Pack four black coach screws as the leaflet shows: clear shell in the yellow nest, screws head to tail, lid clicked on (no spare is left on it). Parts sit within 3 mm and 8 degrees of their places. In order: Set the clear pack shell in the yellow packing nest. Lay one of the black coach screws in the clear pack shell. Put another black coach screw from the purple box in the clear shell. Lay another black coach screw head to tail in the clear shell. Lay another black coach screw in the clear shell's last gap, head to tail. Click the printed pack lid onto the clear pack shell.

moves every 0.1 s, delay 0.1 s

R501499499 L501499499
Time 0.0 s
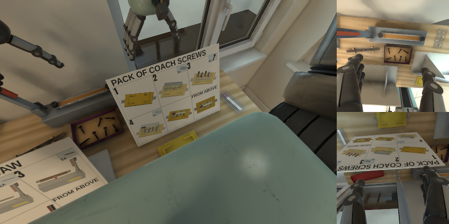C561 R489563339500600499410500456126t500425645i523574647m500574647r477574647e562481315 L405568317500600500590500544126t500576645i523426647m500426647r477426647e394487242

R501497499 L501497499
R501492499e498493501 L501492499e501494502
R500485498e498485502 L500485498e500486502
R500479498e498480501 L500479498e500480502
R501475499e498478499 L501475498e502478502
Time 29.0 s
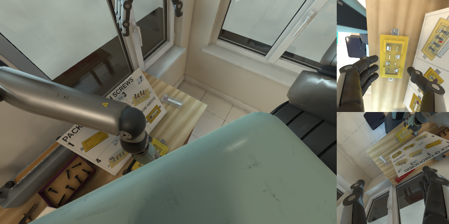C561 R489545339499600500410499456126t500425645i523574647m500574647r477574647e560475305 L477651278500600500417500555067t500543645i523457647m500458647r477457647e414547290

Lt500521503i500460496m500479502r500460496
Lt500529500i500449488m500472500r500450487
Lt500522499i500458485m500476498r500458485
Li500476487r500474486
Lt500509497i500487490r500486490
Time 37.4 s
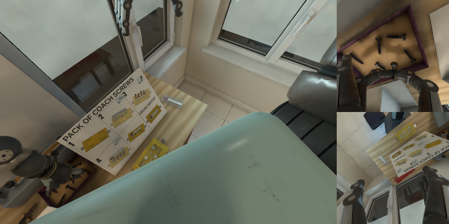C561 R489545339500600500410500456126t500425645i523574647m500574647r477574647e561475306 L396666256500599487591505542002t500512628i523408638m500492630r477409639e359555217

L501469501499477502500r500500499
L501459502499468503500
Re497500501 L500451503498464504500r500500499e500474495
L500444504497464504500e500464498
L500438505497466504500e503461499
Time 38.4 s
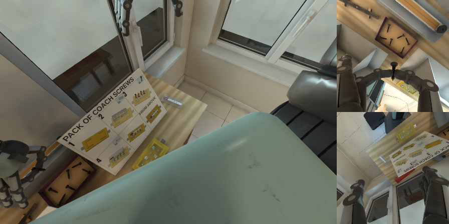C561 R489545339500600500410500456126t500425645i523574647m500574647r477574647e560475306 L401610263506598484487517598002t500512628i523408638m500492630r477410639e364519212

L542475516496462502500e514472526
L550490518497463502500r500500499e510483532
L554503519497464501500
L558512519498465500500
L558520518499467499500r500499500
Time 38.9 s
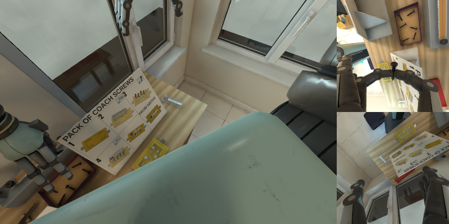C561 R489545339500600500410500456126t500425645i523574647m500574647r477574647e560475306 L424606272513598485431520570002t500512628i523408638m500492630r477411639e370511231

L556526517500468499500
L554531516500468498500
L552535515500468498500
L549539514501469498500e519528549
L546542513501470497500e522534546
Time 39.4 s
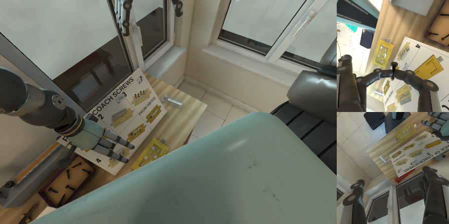C561 R489545339500600500410500456126t500425645i523574647m500574647r477574647e560475306 L453622281520598493404521517002t500512628i523408638m500492630r477410639e379521258

L544545512502470497500r500500499e521540543
L542547511502470497500e525545540
L539549511502468496500r500501500e526550534
L536548510503466496500m500502499e527551529
L533546508503463496500
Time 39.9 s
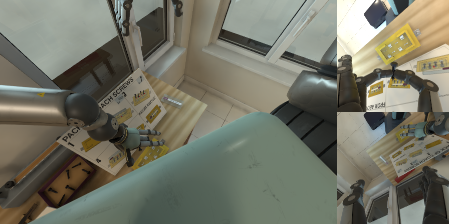C561 R489545339499600500410499456126t500425645i523574647m500574647r477574647e560475305 L475647288525597508412526460002t500512628i523408638m500492630r477410638e394545279

L528541506503463496500
L521535504503469497500r500499500
L513528501502480498500
L507517500501489499500
L503506499
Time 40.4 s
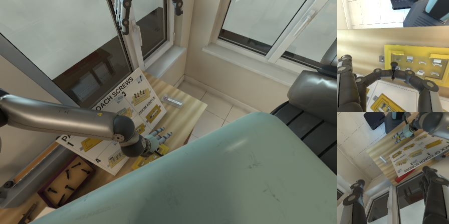C561 R489544339499600500410499456126t500425645i523574647m500574647r477574647e560474305 L486665291521595524446531422002t500512628i523408638m500492630r477409638e404565284

L501501499
hold
hold
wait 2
L499500499
hold
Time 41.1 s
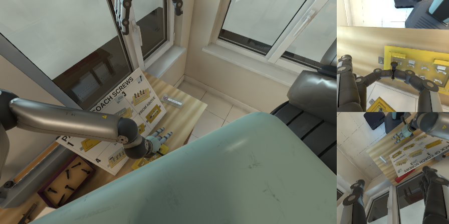C561 R489544339499600500410499456126t500425645i523574647m500574647r477574647e560474305 L486666291520595524447532421002t500512628i523408638m500492630r477410639e404565284

hold
L499503497e498499499
L498507496e497502498
L499508497
L500507498
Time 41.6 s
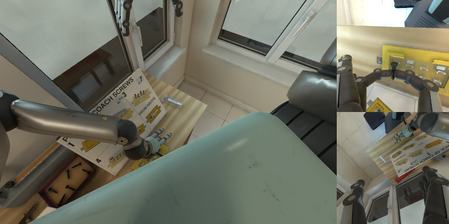C561 R489545339499600500410499456126t500425645i523574647m500574647r477574647e560475306 L485669291520595524447532421002t500512628i523408638m500492630r477410639e404567284

L500505498
L500504498
L501503499
L501502499500500499500
hold
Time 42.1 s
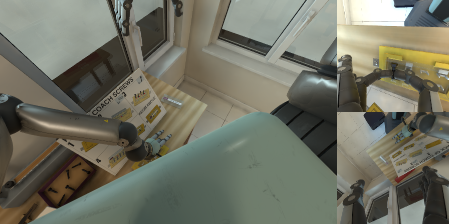C561 R489545339499600500410499456126t500425645i523574647m500574647r477574647e560475305 L486672291520595524447532421002t500512628i523408638m500492630r477410639e404569283

hold
hold
Lt500499500m500501499
Lt500499500m500501500
Lt500501500m500499500
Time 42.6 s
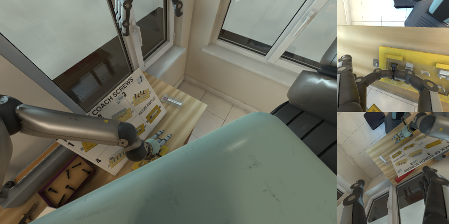C561 R489545339499600500410499456126t500425645i523574647m500574647r477574647e560475305 L486672290521595524448532421002t500512628i523408638m500492630r477410639e404569283

hold
Lt500502500m500498500
L500499499t500503500m500498500
L500497499t500505500m500497500
L500493499
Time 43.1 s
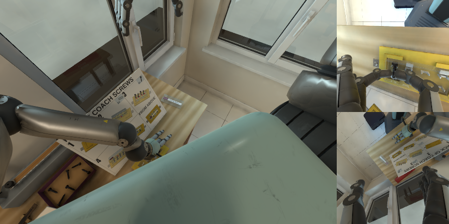C561 R489545339499600500410499456126t500425645i523574647m500574647r477574647e560475305 L486672290521595524448532421005t500513628i523408638m500490630r477410639e404569283

L500486498t500503500i500498498m500497500r500497498
L498478498499502500500t500500501i500494495r500493495
L489463498499513501500i500492494m500498501r500491493e483463498
L479449496499525501500i500492494r500491493e469447488
L471444494499530501500i500495496e462443477
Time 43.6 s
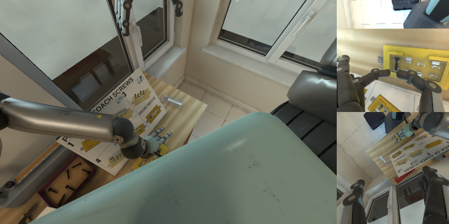C561 R489545339499600500410499456126t500425645i523574647m500574647r477574647e560475305 L483659290523595521437531429011t500516629i523401633m500487630r477403634e397554281

L466446493499529501500i500498498m500499500r500496497e460448467
L465449492499525500500i500499499e462453460
L464449492499523500500i500499499
L463450492499522500500i500497497r500499499
L461451492499521500500i500497497
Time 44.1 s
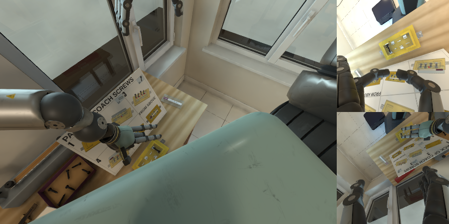C561 R489545339499600500410499456126t500425645i523574647m500574647r477574647e560475305 L462627286530595506409530471012t500516629i523400631m500486630r477398630e377529259

L458457491499521501500
L454460491499522501500i500497497e483477451
L450465490499523500500e486482452
L447471489499524500500e488488456
L444479488500524500500e492494463
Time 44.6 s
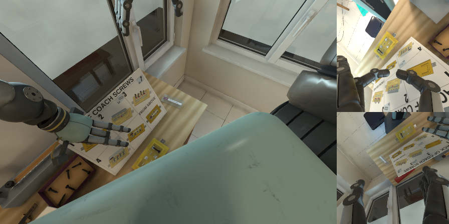C561 R489545339499600500410499456126t500425645i523574647m500574647r477574647e560475306 L439609281529596494405529506012t500516629i523400631m500486630r477399630e367518231

L443487487500524501500e495496471
L441495486500525501500e496500477
L440503485501525501500e496503480
L444513482501526501500e496506486
L448522479502529501500e496509489
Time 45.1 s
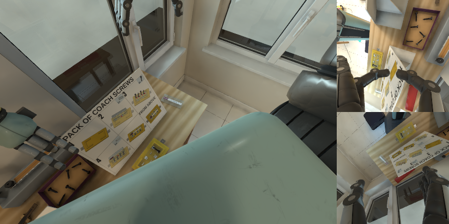C561 R489545339499600500410499456126t500425645i523574647m500574647r477574647e560475306 L407605274524596484418529549012t500516629i523400631m500486630r477399630e364520217

L459534475502531502500e495513491
L470544473502531502500e494517493
L484551472502530502500e494520497
L496553473503528502500e495520499
L504557472503528502500
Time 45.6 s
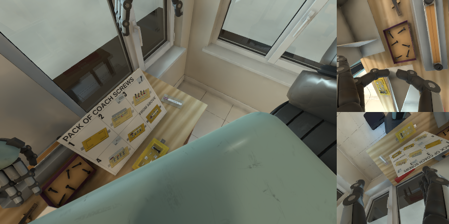C561 R489545339499600500410500456126t500425645i523574647m500574647r477574647e561475306 L390628260511597478457525587012t500516629i523400631m500486630r477399630e361529212

L507557474503529501500e495532504
L509556477503533500500e494541502
L509555478503535500500e496543502
L506542485503531501500e498532503
L504529491502525500500e500521502
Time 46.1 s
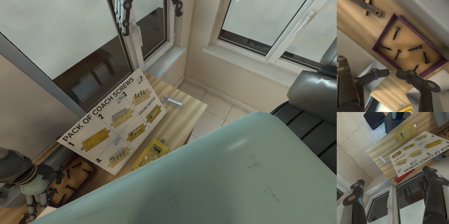C561 R489544339499600500410499456126t500425645i523574647m500574647r477574647e561475306 L393660247496598480519520596012t500516629i523400631m500486630r477399630e359548214

L503513497501513500500
hold
hold
hold
hold
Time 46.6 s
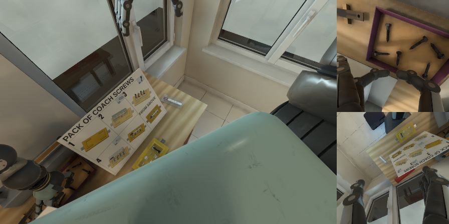C561 R489545339499600500410499456126t500425645i523574647m500574647r477574647e560475306 L393664246494598481530520593012t500516629i523400631m500486630r477399630e359551215

hold
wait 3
L498507502501501500500t500502500m500498500e500506499
L494515505e501514500
L495517503500501500500
L498516502e501512504
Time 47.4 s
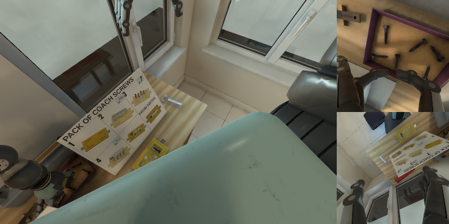C561 R489545339499600500410499456126t500425645i523574647m500574647r477574647e560475306 L391668247494598482531519593014t500517629i523400631m500485630r477399630e359555215

L500515501e501513501
L501514500
L501511499
L501507500
L501503500
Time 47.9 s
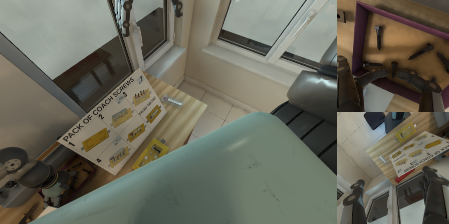C561 R489545339499600500410499456126t500425645i523574647m500574647r477574647e561475306 L391677248494598482531519593015t500517629i523400631m500484631r477399630e360560216

hold
L501501498
hold
Lt500499501i500498498m500502500
Lt500496501m500505500
L501500498
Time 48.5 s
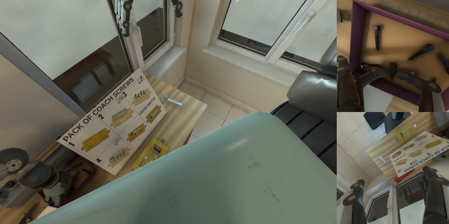C561 R489545339499600500410499456126t500425645i523574647m500574647r477574647e560475306 L390677248494598483531518593012t500515628i523400632m500486631r477399630e360560216

L501500498t500496501m500505500
Lt500497501m500505500
Lt500497500m500505500
Lt500497500m500505500
Lt500501500m500501499
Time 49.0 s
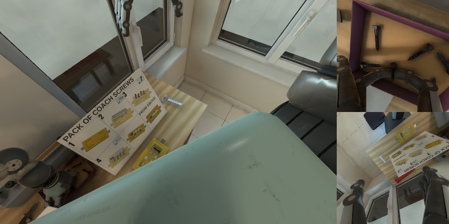C561 R489545339499600500410499456126t500425645i523574647m500574647r477574647e561475306 L391677248494598482531519593002t500511629i523400632m500491631r477399630e360560216

Lt500500499i500499499m500503498r500501500
Li500501501r500503502
L501499499t500498499i500502502m500504498r500504503
L501497499t500498500i500502502m500503499r500502501
L501494499
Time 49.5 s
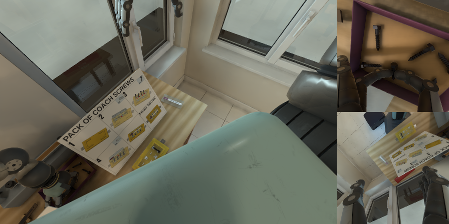C561 R489545339499600500410499456126t500425645i523574647m500574647r477574647e561475306 L391677248494598482531519593002t500512628i523402634m500492630r477406637e360560216

L501487499
L501481499
L501478500t500498499r500496497
L502480500
L501487499
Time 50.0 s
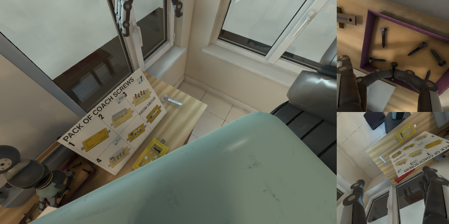C561 R489545339499600500410500456126t500425645i523574647m500574647r477574647e561475306 L391668248494598482531519593001t500511629i523405635m500492631r477407637e359556212

hold
hold
hold
hold
L503486501499501500500
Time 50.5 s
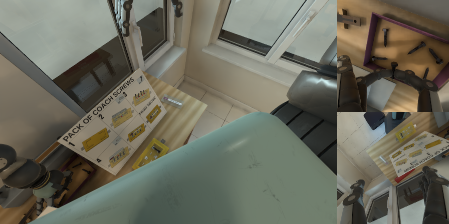C561 R489545339500600500410500456126t500425645i523574647m500574647r477574647e561475306 L391667247494598482531519593001t500511629i523405635m500492631r477406637e359556212

L506471503498503500500
L509455506497504500500e499480512
L513445508495505499500e501465520
L514439509494505499500e505450527
L515440509494504500500e509441527
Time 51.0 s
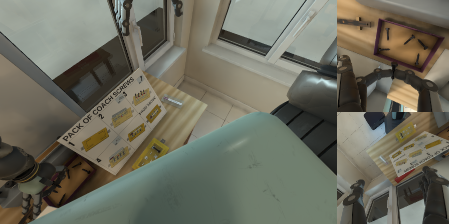C561 R489545339500600500410500456126t500425645i523574647m500574647r477574647e561475306 L396642251494597477539524589001t500511629i523405635m500492631r477406637e360540218

L518442511495504500500e516440528
L523444512495504499500e523439528
L531450515494504499500e526447533
L539459518494505499500e533452540
L548477521496506499500e536465548
